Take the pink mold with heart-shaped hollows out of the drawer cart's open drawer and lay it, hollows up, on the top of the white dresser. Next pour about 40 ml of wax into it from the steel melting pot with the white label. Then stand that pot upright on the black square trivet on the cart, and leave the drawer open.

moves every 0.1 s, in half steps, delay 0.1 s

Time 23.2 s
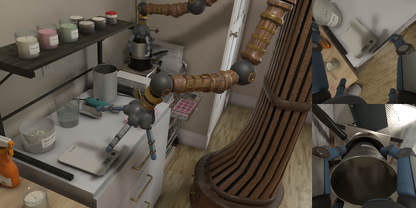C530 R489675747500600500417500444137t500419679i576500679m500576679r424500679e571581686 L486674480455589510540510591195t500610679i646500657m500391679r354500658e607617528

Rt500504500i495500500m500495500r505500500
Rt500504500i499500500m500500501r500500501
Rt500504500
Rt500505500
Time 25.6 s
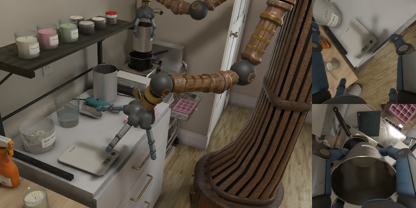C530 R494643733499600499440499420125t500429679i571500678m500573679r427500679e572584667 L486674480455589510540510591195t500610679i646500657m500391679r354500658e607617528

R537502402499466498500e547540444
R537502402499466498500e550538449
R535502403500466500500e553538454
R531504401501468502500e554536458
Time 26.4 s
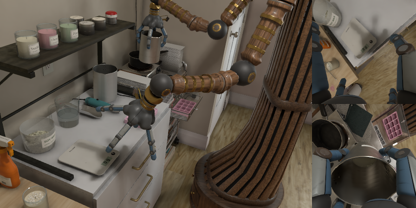C530 R507645689496600502487501401125t500429679i571500678m500573679r427500679e598604644 L486674479455589510540510591195t500610679i646500657m500391679r354500658e607617528

R511506400505466508500e552524478
R506506399507466510500e550522482
R503506398507468510500m501468495e546520487
R500508400506468513500e543516489
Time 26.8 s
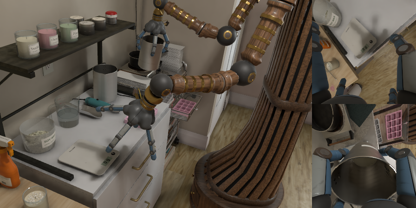C530 R508647666488599505513507401125t500429679i571500678m500573679r427500679e611610640 L486674479455589510540510591195t500610679i646500657m500391679r354500658e607617528

R496508402505468516500e540514491
R492510403505468516500e534512494
R489512402506468517500e531510497
R487514406505470518500e531510499
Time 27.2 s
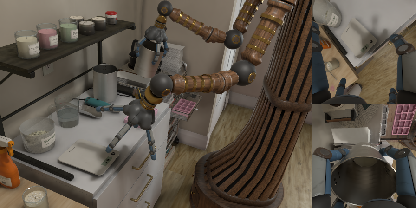C530 R506650644476597506536515408125t500429679i571500678m500573679r427500679e621614638 L486674479455589510540510591195t500610679i646500657m500391679r354500658e607617528

R484514408504470521500e527510502
R483518411502470522500e525510503
R480520410501472523500e521508503
R478522414499472524500e518506505
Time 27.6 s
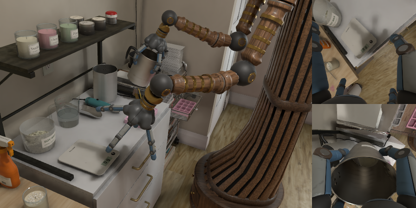C530 R501655623461592502553525419125t500429679i572500678m500573679r427500679e628616639 L486674479455589510540510591195t500610679i646500657m500391679r354500658e607617528

R476524418497472525500e515506505
R474524419497472525500
R472526423498474527500
R470528424497474528500
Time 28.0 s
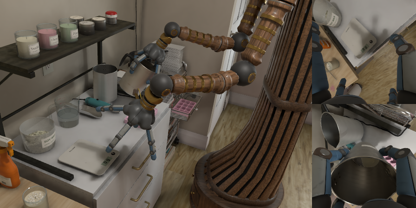C530 R494661604446584492564535432125t500429679i572500678m500573679r427501679e631618640 L486674479455589510540510591195t500610679i646500657m500391679r354500658e607617528

R469528427494474528500
R470528431494476528500
R469526434494476528500i468502494r531499495e491494489
R473522439495478525500
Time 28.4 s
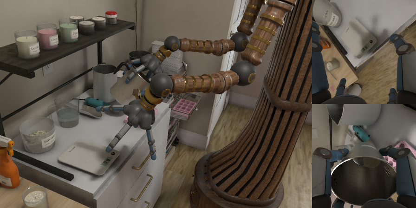C530 R487668586434572479568546444125t500429679i572500678m500573679r427501679e631618640 L486674479455589510540510591195t500610679i646500657m500391679r354500658e607617528

R476520444495480522500
R479516456495484518500
R483510466495488515500
R486506475496490512500
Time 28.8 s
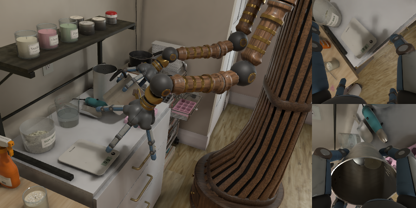C530 R481673574429562467569554452125t500429679i572501678m500573679r427501679e628616638 L486674479455589510540510591195t500610679i646500657m500391679r354500658e607617528

R492504484497494509500
R496498493499498506500
hold
R500492504
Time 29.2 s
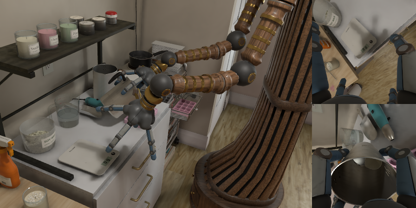C530 R479675570427558464568557455125t500429679i572501678m500573679r427501679e625615637 L486674479455589510540510591195t500610679i646500657m500391679r354500658e607617528

hold
hold
R502496503498500504500
R504500502497500507500
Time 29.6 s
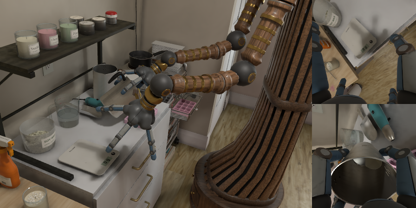C530 R479675570427558464568557454125t500429679i572501678m500573679r427501679e625615637 L486674479455589510540510591195t500610679i646500657m500391679r354500658e607617528

R506510501495500510500
R507516503493500514500
R509518506490500518500
R510518505490500518500
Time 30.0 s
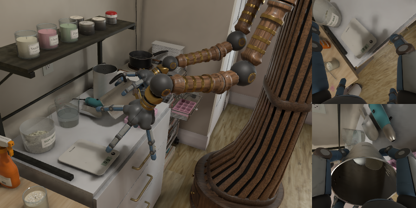C530 R479678570423551462563561452125t500429679i572501678m500573679r427501679e626616638 L486674479455589510540510591195t500610679i646500657m500391679r354500658e607617528

R510520505490500518500
R507514503492500517500
R508514505493500514500
R508508505493500512500
